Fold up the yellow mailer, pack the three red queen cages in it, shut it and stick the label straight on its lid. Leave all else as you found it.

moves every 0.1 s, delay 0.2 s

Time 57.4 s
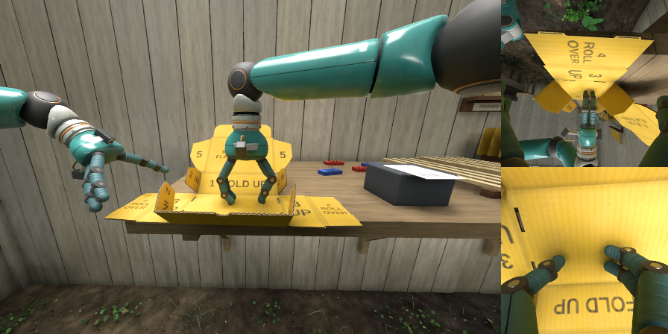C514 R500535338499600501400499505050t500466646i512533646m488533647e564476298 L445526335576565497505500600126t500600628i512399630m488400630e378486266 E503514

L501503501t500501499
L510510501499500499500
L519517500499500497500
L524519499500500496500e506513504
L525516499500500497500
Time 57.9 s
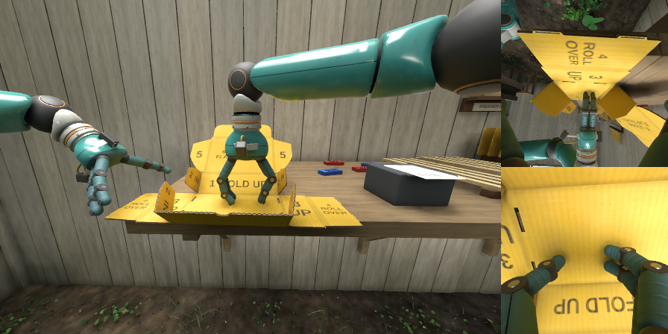C514 R500535338499600500400499505050t500466646i512533646m488533647e564476298 L450530334577563496505500600126t500602625i512398629m488399630e379489267 E503514

L527512500500500498500
L527509500
L528507499
L528504500
L522502501
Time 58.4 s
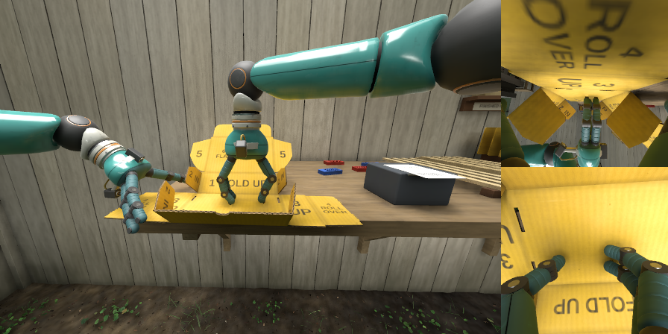C514 R500534338499600500400499505050t500466646i512533646m488533647e564476299 L464535333579561496505500600126t500602626i512398629m488399630e383495270 E503514

L514501500i500501500m500501500
L507499501t500497502i500502501m500503502
Rt500501500i500503501 L504497501t500494505i500504503m500505504e500496502
L503495502t500491507i500505504m500505504e499495501
Ri500504501 L503494501e499495501
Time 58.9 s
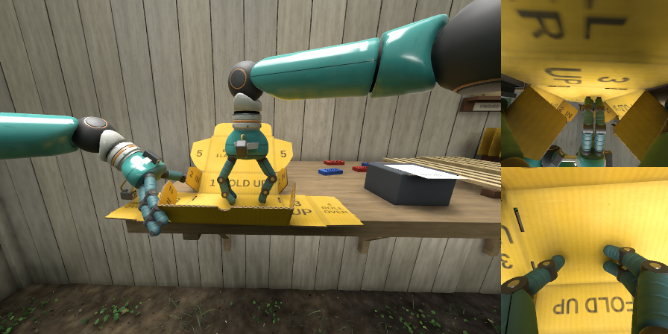C514 R500534338499600500400499505050t500465646i512532646m488532647e565476298 L470535333579561495506500600126t500601626i512400630m488400630e386496272 E503514

L502493501i500505503m500507504
L502492501t500496503i500504502m500507504
Rm500504501 L502490502t500496502i500504502
L501489502t500496503i500504502m500505503
Ri500504502 L501490502t500496503i500504502m500505503
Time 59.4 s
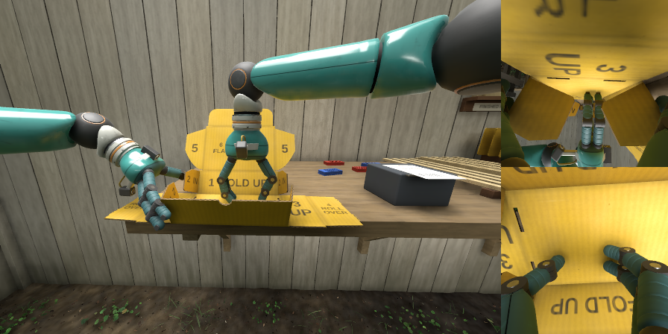C514 R500534338499600500400499504050t500465645i512532646m488533647e565476298 L470532333580560496505500600126t500594632i512407635m488406634e385494272 E503514

Rt500502501 L500491502499500501500
L500491503500500503500t500495504i500505503m500507504
Ri500505501 L500492503500500503500
L501495502500500503500t500495503i500504502m500507504
Rt500501500 L501497502t500495503i500504502m500507504
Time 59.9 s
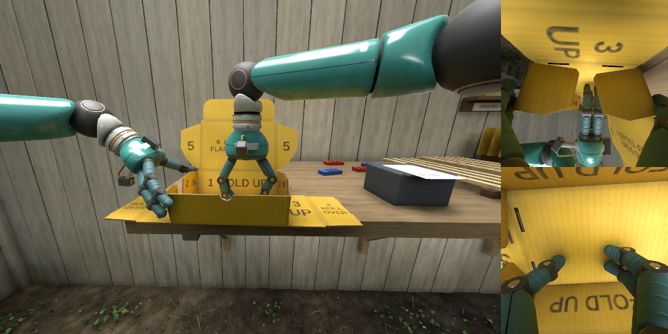C514 R500534338499600500400499504050t500466646i512533647m488533647e564476298 L470528334578563496505500600126t500589636i512412638m488411637e385491273 E503514

L502498502i500504502
R500512499t500499500i500507501m500505501
R500506499t500499500 L503500501t500497502m500505503
R500499500m500506501 L504501501i500502501m500505503
R500485500t500498500i500507501 L504502500m500506503
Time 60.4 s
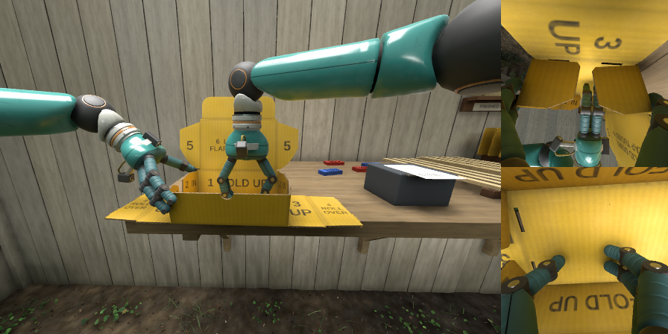C514 R500534338499600500400499505050t500466646i512533647m488533647e565476298 L470527334577564496504501600126t500587637i512417640m488415639e385490274 E503514

R499471499502500500500t500501500i500502500m500501500 L503504500t500497502m500506503
R494462492509500501500t500504499i500495499m500495499 L501505500t500497502i500501501m500506503
R488461487515500503500t500503500i500497499m500496499e515478500 L501506500500500501500
R484461491516500505500t500503500i500495499m500495499 Lt500497502i500502501m500506504
R482464496514499506500t500504501i500495500m500495500 Lm500507504
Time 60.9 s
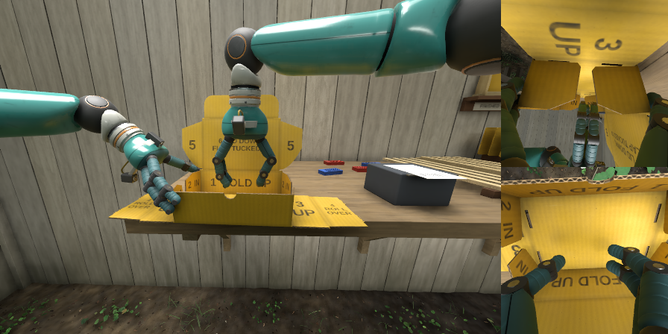C514 R498519335497599513400496504051t500468645i512536647m488535647e568468299 L471528334577564496505501600126t500585638i512418641m488416640e386491274 E503514

R478466502512498506500t500504500i500495500m500495500 Lt500496502m500508504
R475469506510498506500t500505500i500492500m500495500 Li500502501m500508504
R479477506507499505500t500505500i500495500m500495500
R486486505505499503500i500495500m500495500 Lt500497502
R493494504t500501500i500499500m500499500 L501503499m500506503
